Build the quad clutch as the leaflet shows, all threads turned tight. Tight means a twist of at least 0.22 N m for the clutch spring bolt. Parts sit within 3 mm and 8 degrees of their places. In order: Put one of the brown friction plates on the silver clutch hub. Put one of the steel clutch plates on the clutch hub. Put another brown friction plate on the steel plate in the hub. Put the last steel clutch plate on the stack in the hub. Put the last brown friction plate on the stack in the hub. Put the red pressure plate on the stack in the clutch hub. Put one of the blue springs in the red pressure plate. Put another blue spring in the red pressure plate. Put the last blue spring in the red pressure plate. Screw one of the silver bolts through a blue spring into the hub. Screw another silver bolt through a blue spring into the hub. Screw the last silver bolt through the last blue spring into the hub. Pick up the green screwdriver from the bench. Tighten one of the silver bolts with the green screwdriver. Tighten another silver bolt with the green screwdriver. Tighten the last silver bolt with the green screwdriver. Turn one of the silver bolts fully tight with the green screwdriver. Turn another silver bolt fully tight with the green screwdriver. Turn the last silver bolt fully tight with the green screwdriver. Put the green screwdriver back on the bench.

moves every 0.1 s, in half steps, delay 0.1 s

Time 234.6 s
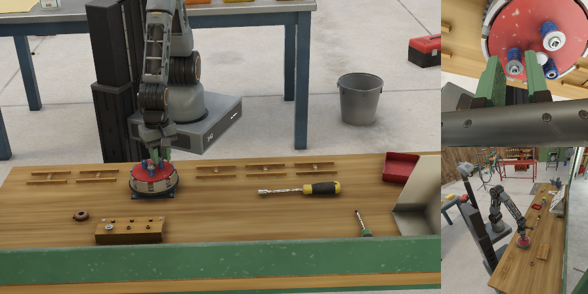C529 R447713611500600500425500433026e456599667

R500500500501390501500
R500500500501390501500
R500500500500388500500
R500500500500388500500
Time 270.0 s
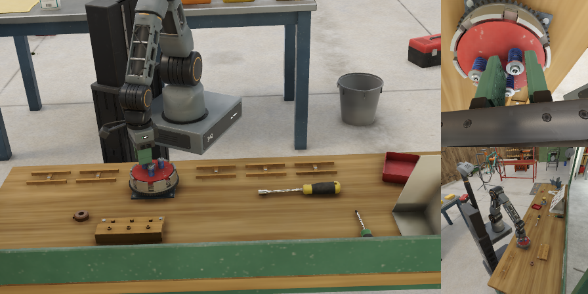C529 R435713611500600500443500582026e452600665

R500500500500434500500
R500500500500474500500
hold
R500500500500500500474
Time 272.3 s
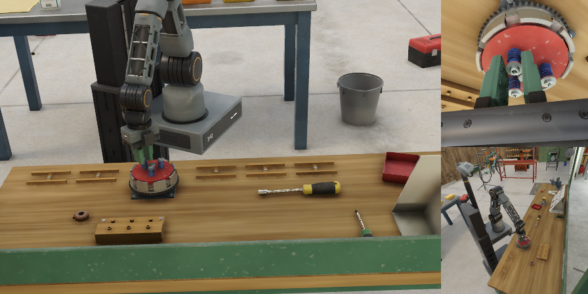C529 R435713611500600500588500548019e451600665

R500500497500610497500
R500500497500610497500
R500500497499610499500
R500500497499610499500
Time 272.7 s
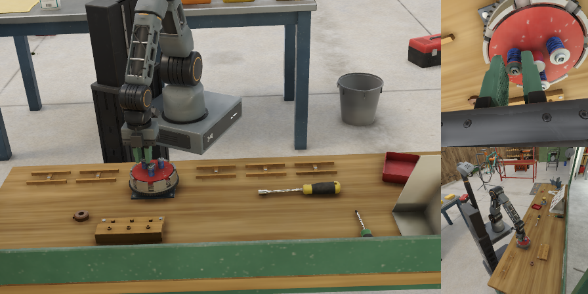C529 R435714611501600500595499468019e451600665

R500500497499610499500
R500500497500612497500
R500500497500612497500
R499500499499612499500
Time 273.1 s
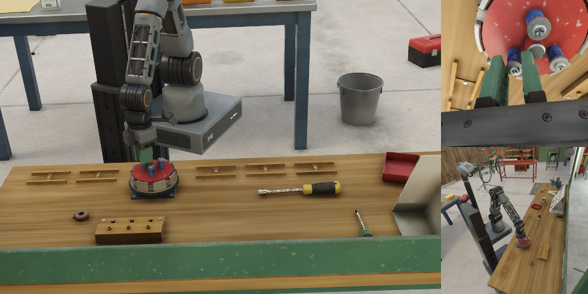C529 R435714611501600500550499413019e451600665

R499500499500612500500
R499500499500610500500
R499500499500612500500
R499500499499610499500
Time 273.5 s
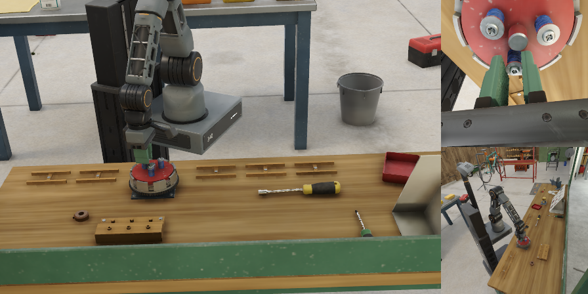C529 R435714611500600499470499405019e451600665

R499500499499610499500
R500500500501610499500
R500500500501612499500
R500500500500604497510
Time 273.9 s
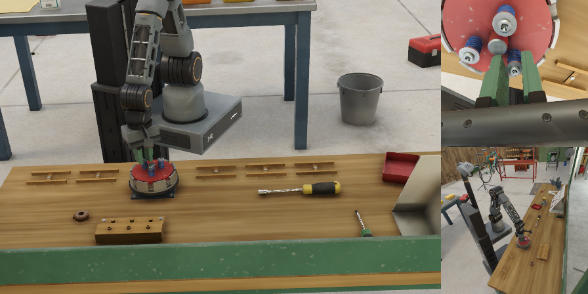C529 R435714611500600500406500466019e452600665

R500500500499566499507
R500500500500524500500
hold
hold
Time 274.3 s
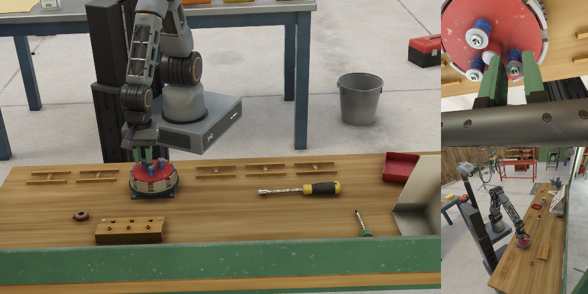C529 R435714611500600499400500506026e452600665

hold
R500500500500492500500
R500500500500454500500
R500500500500414500500
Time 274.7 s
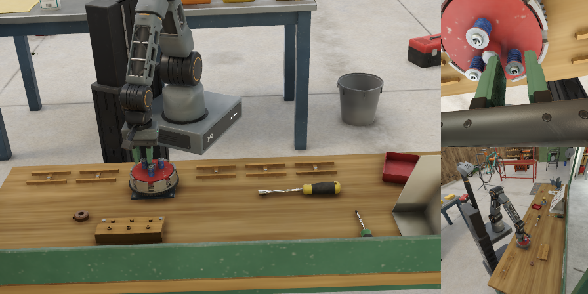C529 R435714611500600499400500491026e451600665

R500500500500394500500
R500498500499388501500
R500498500500388503500
R500500500500388503500
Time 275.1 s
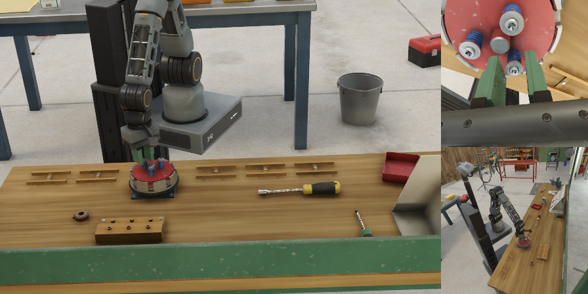C529 R435713611500600499437499422026e452600665

R500502500500390500500
R500500500500390500500
R500500500499390501500
R500500500499390501500
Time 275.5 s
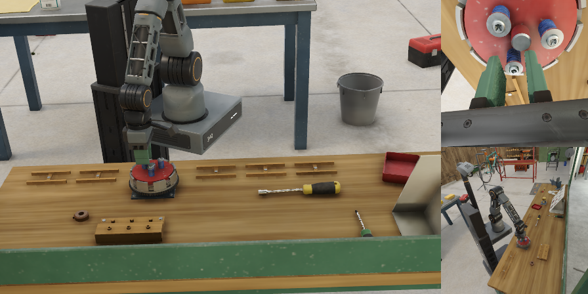C529 R435714611501600499503499400026e451600665

R500500500500388503500
R500500500500388503500
R500500500501390501500
R500500500501390501500
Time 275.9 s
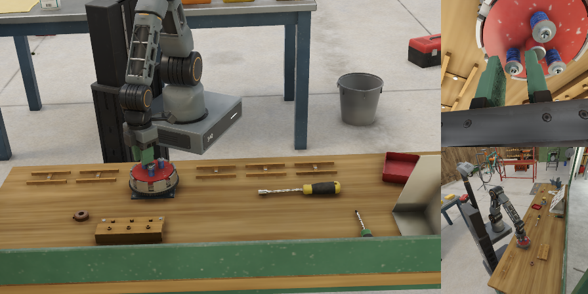C529 R435714611501600499582499443026e451600665

R500500500500388500500
R500500500500388500500
R500500500499390501500
R500500500499388501500
